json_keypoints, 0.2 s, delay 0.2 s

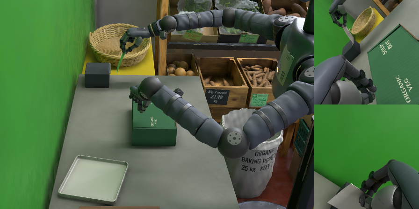R 727 -319 194, 47 5 -88, 88 9 47, 0, tips 15 43 123, 23 54 125, 6 54 124, -10 41 57, -21 41 52. L 622 76 144, 17 -19 -97, -15 96 -22, 0, tips 15 -41 124, 24 -50 125, 6 -50 125, -10 -41 61, -21 -40 55. Base. Camera 545 1364 954, 1 -85 -52, -100 -5 5
{"right": {"points": [670.5, -324.8, 299.7, 718.2, -319.5, 189.3, 735.7, -317.6, 198.7], "thumb": [15.2, 42.9, 123.0], "index": [22.6, 54.1, 124.5], "middle": [5.8, 54.0, 124.3], "ring": [-10.2, 40.9, 56.8], "little": [-21.4, 40.6, 51.8]}, "left": {"points": [601.7, 98.9, 259.6, 620.7, 85.7, 141.5, 623.8, 66.5, 145.8], "thumb": [14.9, -41.1, 123.8], "index": [23.6, -50.2, 125.4], "middle": [6.3, -49.9, 125.0], "ring": [-9.9, -40.8, 60.8], "little": [-21.3, -40.4, 55.3]}, "base": [0.0, 0.0, 0.000]}

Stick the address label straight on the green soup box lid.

{"right": {"points": [611.7, -228.4, 291.7, 669.2, -222.6, 186.1, 685.8, -220.8, 197.1], "thumb": [17.0, 51.0, 120.1], "index": [22.1, 48.7, 122.5], "middle": [5.8, 49.0, 121.3], "ring": [-10.0, 42.9, 56.0], "little": [-21.3, 41.5, 50.8]}, "left": {"points": [601.8, 98.5, 259.7, 621.0, 85.4, 141.5, 624.0, 66.1, 145.8], "thumb": [15.1, -44.6, 123.4], "index": [23.5, -48.2, 125.2], "middle": [6.1, -48.5, 124.2], "ring": [-10.1, -40.3, 61.2], "little": [-20.9, -40.4, 55.3]}, "base": [0.1, 0.0, 0.000]}
